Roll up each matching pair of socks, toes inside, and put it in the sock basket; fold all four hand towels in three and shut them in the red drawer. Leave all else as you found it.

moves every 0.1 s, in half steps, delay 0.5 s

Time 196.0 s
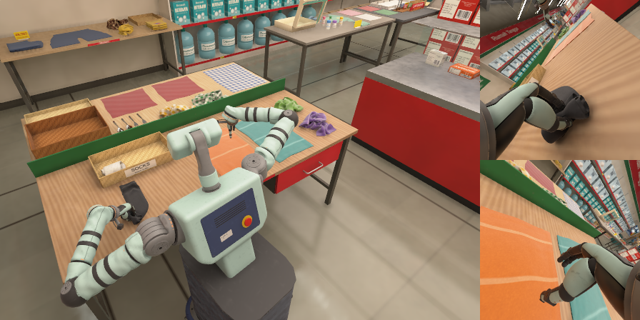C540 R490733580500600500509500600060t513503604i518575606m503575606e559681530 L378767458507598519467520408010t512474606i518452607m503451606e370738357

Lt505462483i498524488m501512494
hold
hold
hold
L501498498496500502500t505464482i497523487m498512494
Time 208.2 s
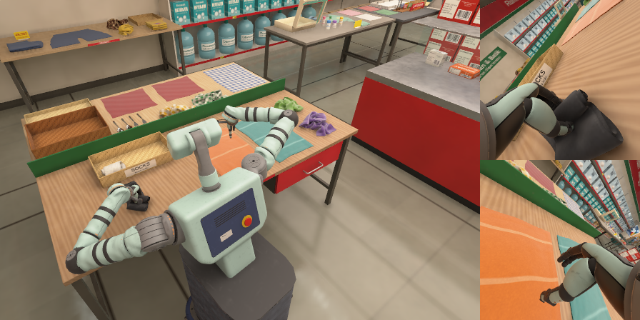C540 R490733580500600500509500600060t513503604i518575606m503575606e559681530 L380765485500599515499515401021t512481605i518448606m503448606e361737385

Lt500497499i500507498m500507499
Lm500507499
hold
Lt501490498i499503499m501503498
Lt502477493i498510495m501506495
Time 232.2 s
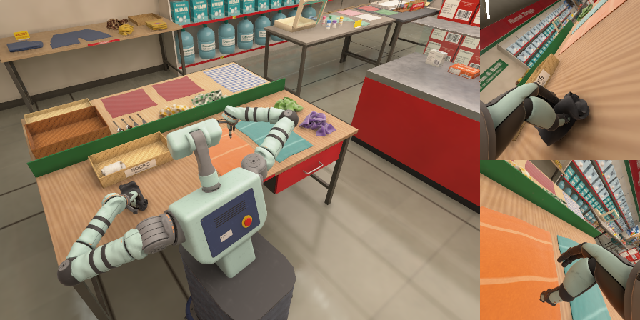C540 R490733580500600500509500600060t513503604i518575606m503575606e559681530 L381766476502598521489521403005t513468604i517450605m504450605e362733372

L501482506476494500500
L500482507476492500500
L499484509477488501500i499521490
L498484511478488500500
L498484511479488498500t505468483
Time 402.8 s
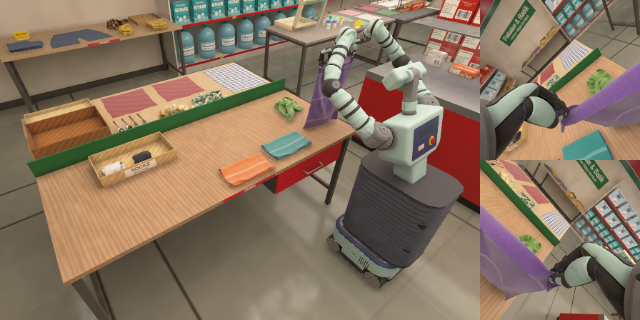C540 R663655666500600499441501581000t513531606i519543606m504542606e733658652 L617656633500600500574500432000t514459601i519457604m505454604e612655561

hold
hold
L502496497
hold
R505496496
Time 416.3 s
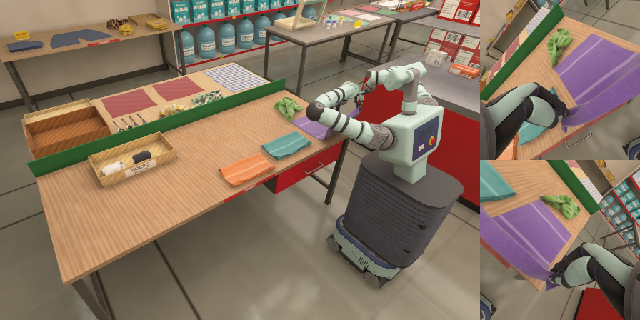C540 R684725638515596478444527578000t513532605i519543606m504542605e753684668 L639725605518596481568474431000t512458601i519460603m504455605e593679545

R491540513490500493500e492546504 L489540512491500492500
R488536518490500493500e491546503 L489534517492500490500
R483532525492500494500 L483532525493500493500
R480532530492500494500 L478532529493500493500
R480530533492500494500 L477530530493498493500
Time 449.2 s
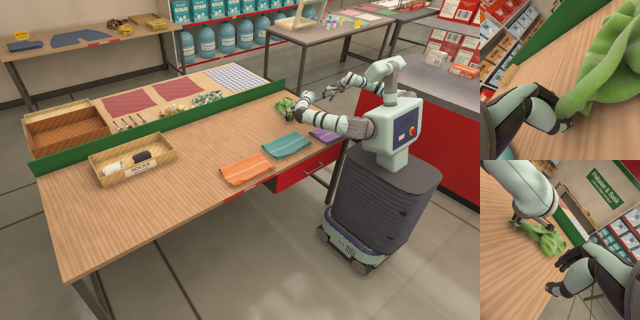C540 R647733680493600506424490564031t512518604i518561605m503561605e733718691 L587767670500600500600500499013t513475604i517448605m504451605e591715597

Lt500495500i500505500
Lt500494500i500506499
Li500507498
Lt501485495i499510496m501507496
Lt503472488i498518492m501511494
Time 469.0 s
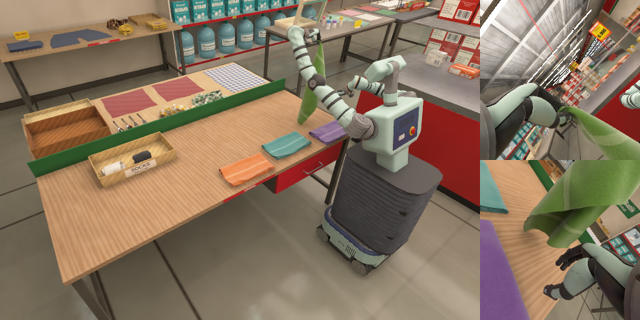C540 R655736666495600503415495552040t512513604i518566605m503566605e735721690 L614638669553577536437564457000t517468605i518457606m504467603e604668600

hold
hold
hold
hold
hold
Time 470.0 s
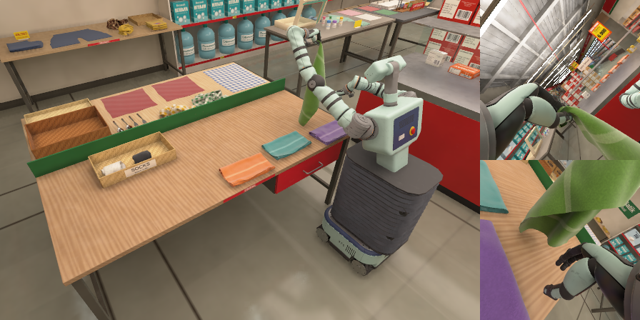C540 R655736665495600503415495552040t512513604i518566605m503566605e735721690 L614638668553577536437564457000t517468605i518457606m504467603e603669600

hold
hold
hold
hold
hold
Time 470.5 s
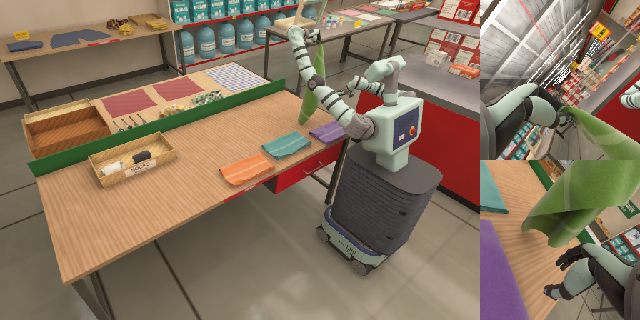C540 R655736665495600503415495552040t512513604i518566605m503566605e735721690 L614638668553577536437564457000t517468605i518457606m504467603e603669600

hold
hold
hold
hold
hold
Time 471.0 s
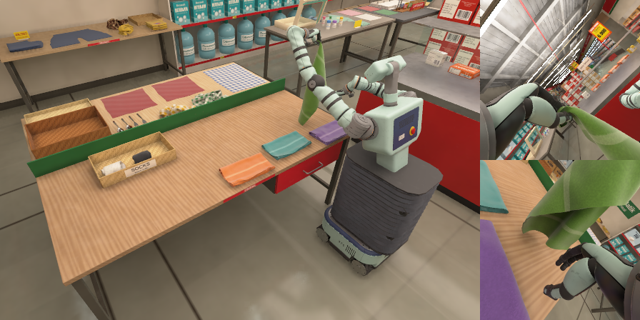C540 R655736665495600503415495552040t512513604i518566605m503566605e735721690 L614638668553577536437564457000t517468605i518457606m504467603e603669600

hold
hold
hold
hold
hold
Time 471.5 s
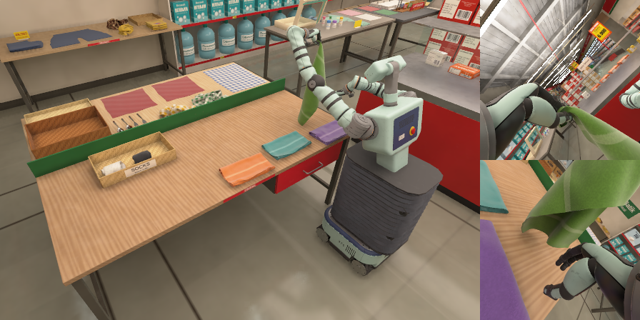C540 R655736665495600503415495552040t512513604i518566605m503566605e735721690 L614638668553577536437564457000t517468605i518457606m504467603e603669600

hold
hold
hold
hold
hold
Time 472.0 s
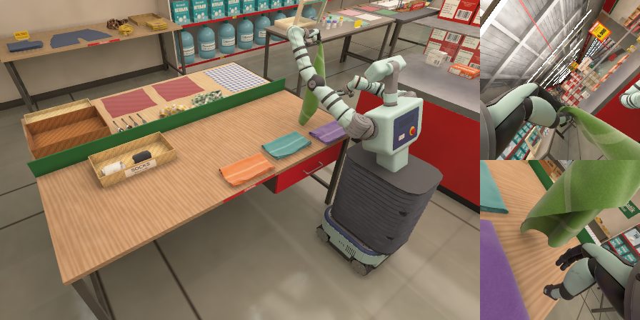C540 R655736665495600503415495552040t512513604i518566605m503566605e735721690 L614638668553577536437564457000t517468605i518457606m504467603e603669600

hold
hold
hold
hold
hold
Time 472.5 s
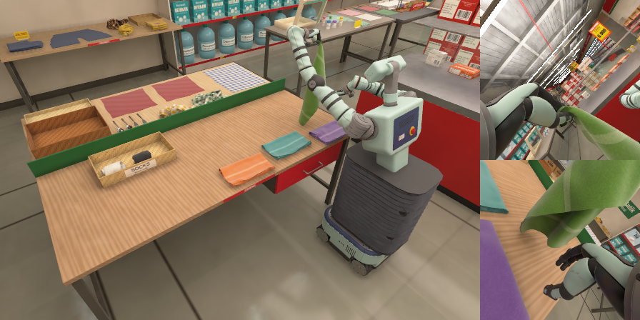C540 R655736665495600503415495552040t512513604i518566605m503566605e735721690 L614638668553577536437564457000t517468605i518457606m504467603e603669600

hold
hold
L496504495
L489512495
L482518495500498500500
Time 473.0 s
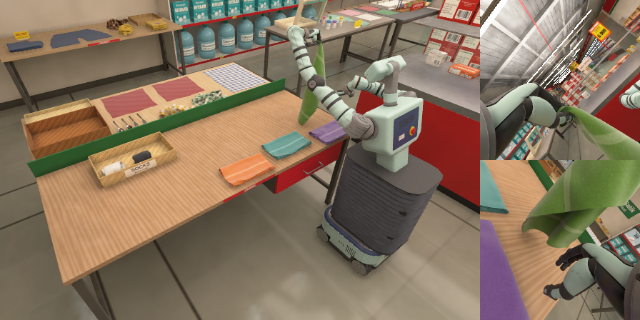C540 R655736665495600503415495552040t512513604i518566605m503566605e735721690 L614638668553577536437564457000t517468605i518457606m504467603e603669600

L477524494
L473528494500496500500
L468532493
L467534495500496500500
L469534496500496500500
L470534494499494502500
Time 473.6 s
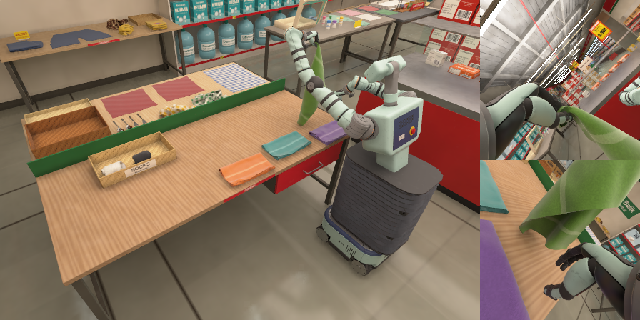C540 R655736666495600503415495552040t512513604i518566605m503566605e735721690 L610642668553577537437564456000t517468605i518457606m504467603e601671600

L470534494498490503500
L472534495497490505500
L472534495497490505500
L472536495497488505500
L472536495495488504500
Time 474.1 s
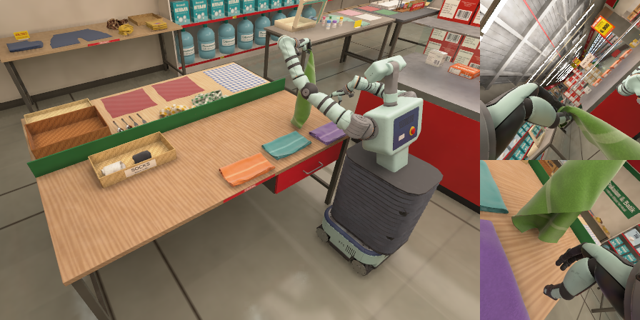C540 R655736665495600503415495552040t512513604i518566605m503566605e735721690 L601651668551577539439564453000t517468605i518457606m504467603e596680599

L473534496495490504500
L472534498497490505500
L472534495497488505500
L472534495495488504500
L472534495496488502500
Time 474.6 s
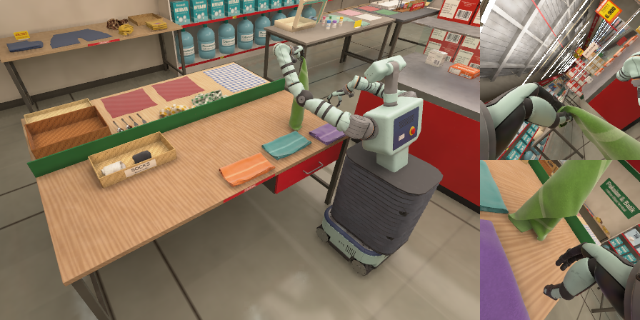C540 R655736665495600503415495552040t512513604i518566605m503566605e735721690 L592662667544580541442560445000t517468605i518457606m504467603e590689596

L472534495498486503500
L470534494498484503500
L470534494495486504500
L472534495495486504500
L472532495496486502500
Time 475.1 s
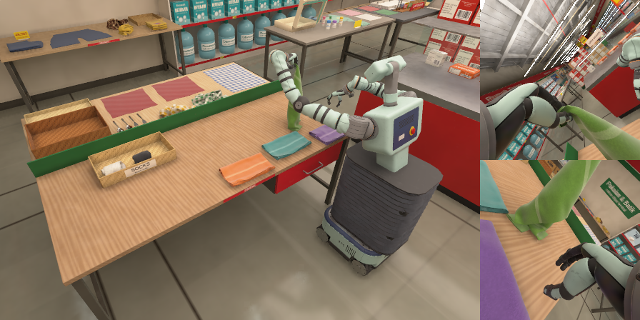C540 R655736665495600503415495552040t512513604i518566605m503566605e735721690 L583672667536583542446556437000t517468605i518457606m504467603e586696593

L470532494496486502500e497526493
L471532493496486502500
L475530495496486502500
L477524494498488503500
L482520495498492503500
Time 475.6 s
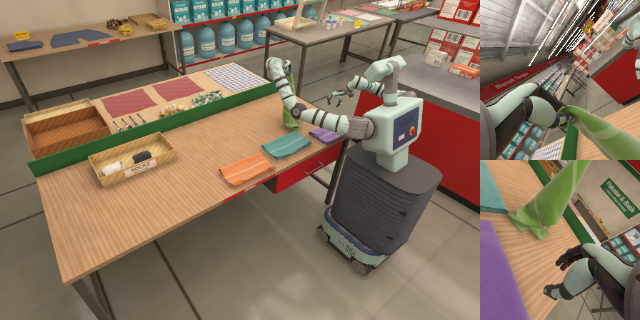C540 R654736665495600503415495552040t512513604i518566605m503566605e735721690 L574683666528585544454552428000t517468605i518457606m504467603e583703588

L488512497497494501500
L497506498497496501500
hold
hold
hold
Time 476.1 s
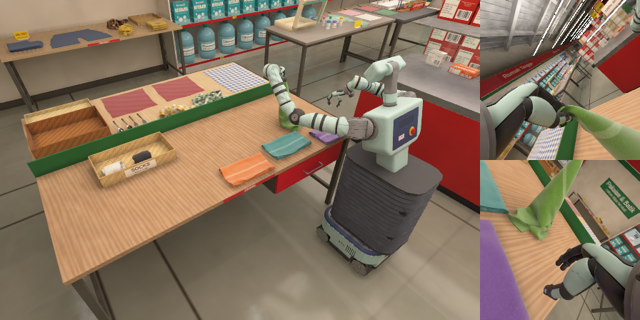C540 R654736665495600503415495552040t512513604i518566605m503566605e734721690 L566692665521587544462549421000t517468605i518457606m504467603e581710585

hold
hold
L503494499
hold
L503496499
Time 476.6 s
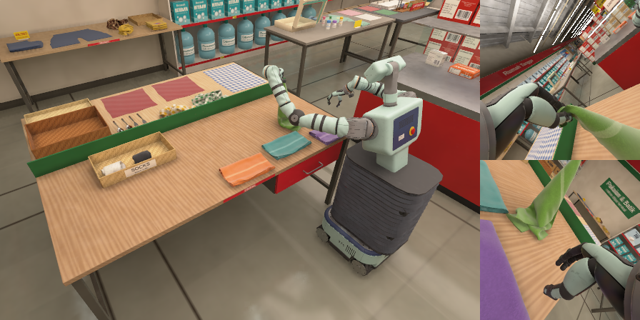C540 R654736665495600503415495552040t512513604i518566605m503566605e734721690 L565693665520588543464547420000t517468605i518457606m504467603e581711584

hold
hold
hold
hold
hold
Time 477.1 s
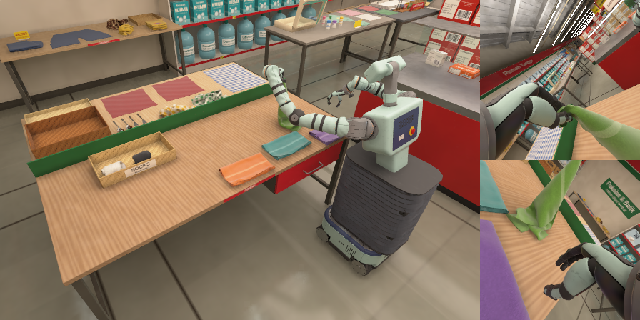C540 R654736665495600503415495552040t512513604i518566605m503566605e734721690 L565693665520588543464547420000t517468605i518457606m504467603e581710584

hold
R500496500500498500500 L494502494500496500500
R499496502 L487508491499492502500
R496498502498498499500 L477516487496490502500
R496498502499496497500 L469524481494488501500
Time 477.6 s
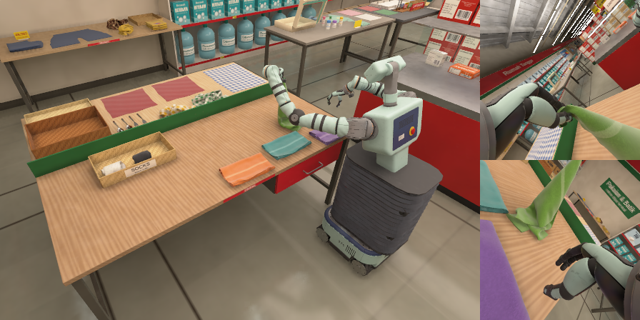C540 R654736665495600503415495552040t512513604i518566605m503566605e734721690 L565693665520588543464547420000t517468605i518457606m504467603e581710584

R495496504499496497500 L464530478494484501500
R492496504498496499500 L461530479493482503500
R492496504498494499500 L460532478492482502500
R492496504498494499500 L462534477492482502500
R491498506499494497500 L462534477493482503500
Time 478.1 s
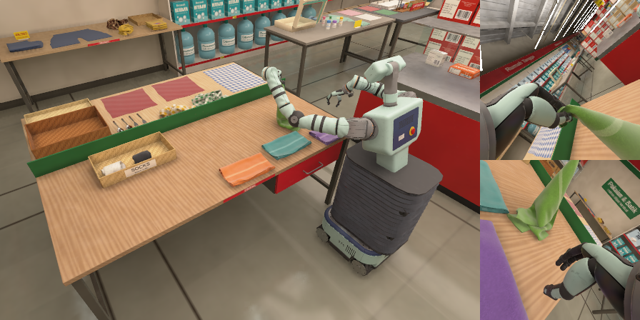C540 R654736666496600502414496550040t512513604i518566605m503566605e734721690 L560697663516589543468546417000t516468605i518457606m504467603e580712582

R489498505 L460534478492482504500
R489496505500496500500 L460534478492482502500
R491496506498494499500 L462534477492482502500
R489498505499492497500 L462536477490482500500
R489496505501492498500 L462536477490482500500
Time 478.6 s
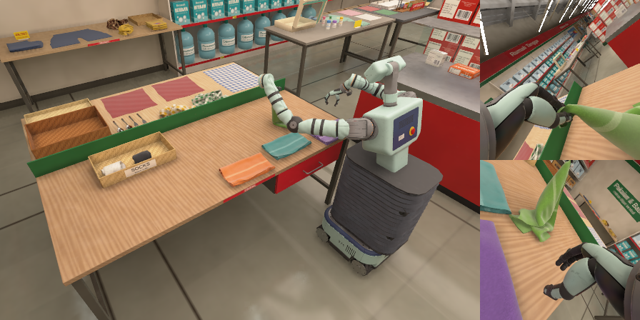C540 R651736668498600500411498546040t512513604i518566605m503566605e733722690 L549707657508592538482539410000t516468605i518457606m504467603e578717576

R489498505498492499500 L462534477490482500500
R488498504498492499500 L462534477488484499500
R487498505500492500500 L462536477488484499500
R487498505501492498500 L464536478490484500500
R485500504499492497500 L464536478490484500500
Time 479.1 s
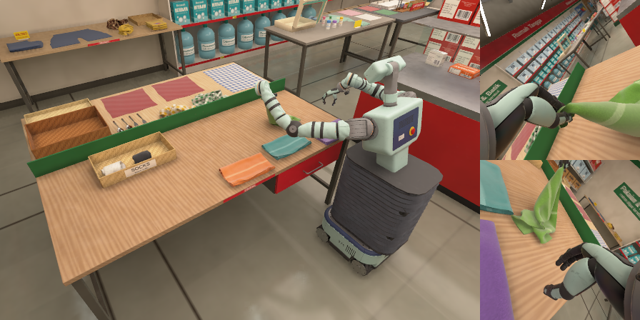C540 R648736669501600500409501540040t512513604i518566605m503566605e730722689 L537718651502595531497532405000t516468605i518457606m504466603e576720570

R483500503498492499500 L464536478490482500500
R485498504500492500500 L464536478490482500500
R485498504500492500500e480514491 L465534476489484498500
R486500503500492500500 L469532479491486499500
R486500503500494500500 L474528482492486502500
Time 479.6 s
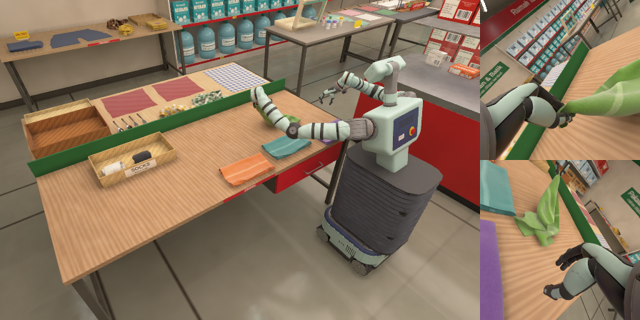C540 R643736671503600499406503533040t512513604i518566605m503566605e727724688 L526729645499598522512522403000t516469605i518457606m504466603e576721567

R489498502500496500500 L481522485492488502500
R494496501501496498500 L487514487494492501500
R500496500 L496504492
R503496499500500500500
hold
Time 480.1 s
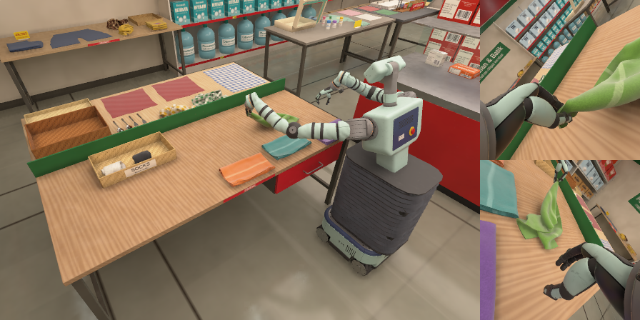C540 R638737672504600499404504526040t512513604i518566605m503566605e723726687 L515740639497599513527513405000t516469605i518457606m504466603e576720567

hold
hold
hold
R503498499
hold
hold
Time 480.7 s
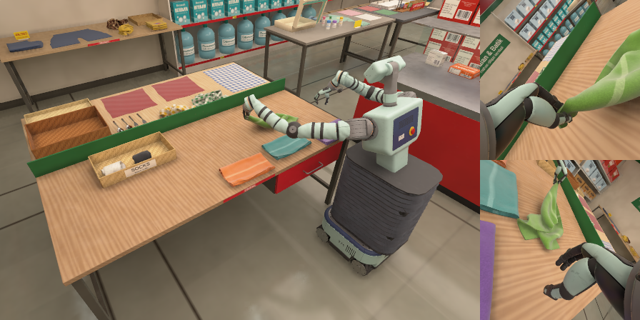C540 R637737673505600499403505524040t512513604i518566605m503566605e721725686 L512743636496599509532510406000t516469605i518457606m504466603e576720568

hold
R493498503499498502500t500506500i500495500m500495500 L504498498500498500500
R482498505499496502500 L503502499
R471500507502494501500i500495500 L503508499498496499500
R463504509501492503500t500501500i500499500m500500501 L502510497498496499500
R456508509501492503500t501508498i500495499m500498499 L502510497498496499500
R452510511502492504500t500501500i500498500m500498500 L503512499498494499500
R452512511502490504500t501505499i500496499m500497499 L504512498497494501500
R452512511501490506500t501511497i500492498m500495499 L504512498497496501500
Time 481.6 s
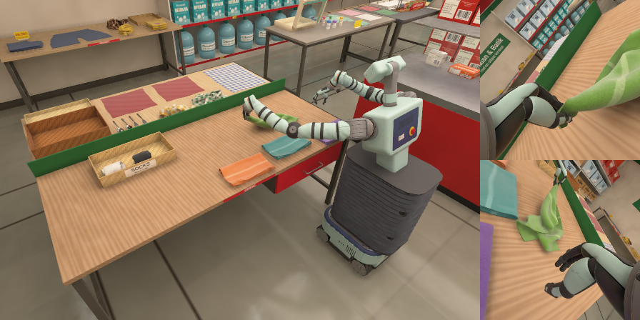C540 R634737674505600499403505522032t512517605i518561605m503562605e719726686 L512744636497600509533510406000t516469605i518457606m504466603e576720568

R452514511501490506500t500501500i500499500m500500501 L502514497498494499500
R453518512502490504500t500504500i500497500m500499500 L502514497498494499500
R454518510501490503500t499492502i500505502m500501501 L502512497497496498500
R456518509501490503500i500504501 L504512498496494499500
R456520509502492504500 L504512498497492501500
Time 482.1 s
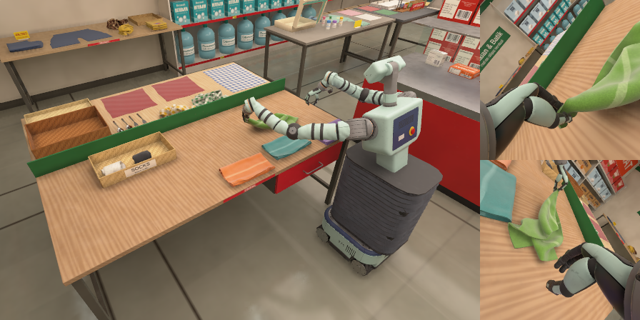C540 R620741677503600499401503513024t513522604i518557605m503559605e709727681 L511748636497600507537507407000t515469605i518457606m504466603e576722567

R457522510502494504500 L502512497498492499500
R460526509501494503500t500499500 L503512495497492498500
R460530509502494501500 L505512496497492498500
R464528507502494501500 L505510496496494499500
R469526506501496503500 L503508495496494499500
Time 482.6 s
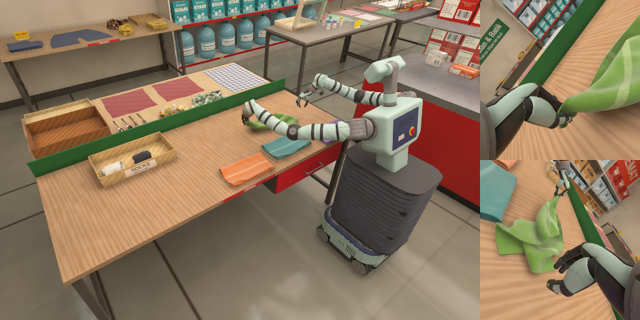C540 R606746680501600499400501504024t513521604i518558605m503558605e699727675 L511754636498600504542504409000t515469605i518457606m504466603e576724568

R479522505501498503500 L505506496498494499500
R488514504502498501500 L506502499
R496506499
L504496498
hold
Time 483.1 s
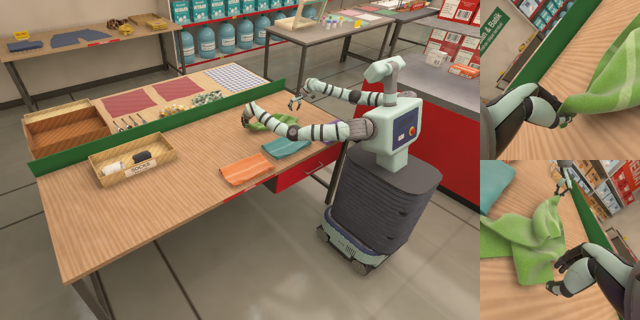C540 R595755682501600499400501498026t512520604i518559605m503558605e689723667 L511758635499600501548501412000t515469605i518457606m504466603e577725568

hold
hold
hold
R507496497 L507496497
R509494497
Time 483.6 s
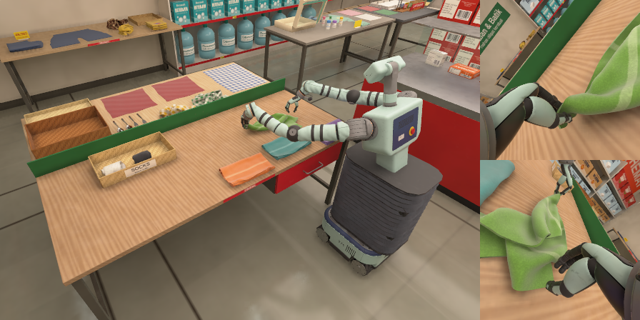C540 R591758683500600500400500496026t512520604i518559605m503558605e684720662 L510759635500600500550500413000t515469605i518457606m504466603e577726568

hold
L506494499
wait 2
L505494496t502469484i497520489m500503497
Lt499486494i499506497m499491501
L503494495t498507499i500489500m499480502
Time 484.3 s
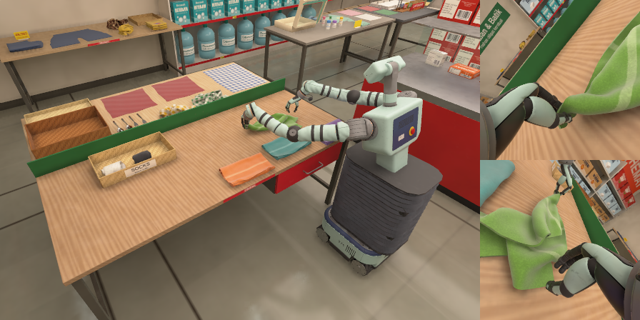C540 R592758683500600500400500496026t512520604i518559605m503558605e685721663 L511759635500600500550500413000t515469605i518457606m504466603e577726568

L503492495t497515499i499484500m499478502
Lt497517500i499482500m500480502
L505492496t498512500i499488499m500486500
Lt500504500i500496499m500494500
L503492495
Lt500499500i500501500
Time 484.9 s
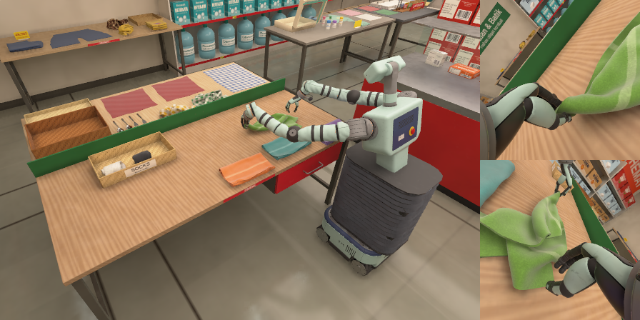C540 R592758683500600500400500496026t512520604i518559605m503558605e684721663 L511759634500600500550500413003t515469604i518452606m503455604e577726567

L505494496
L505494496
hold
hold
L505482496500496500500
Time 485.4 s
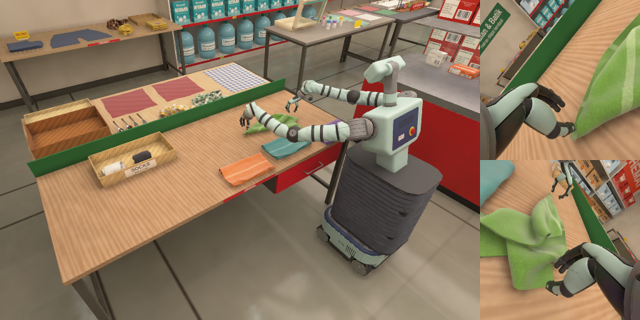C540 R592758683500600500400500496026t512520604i518559605m503558605e684721663 L511758634500600500550500413032t513483604i518438605m503439605e577726567

L508464496500494500500
L511450491500492500500
L515442488500488500500
L519448486498486499500
L522462486498486499500
L529470489497486498500
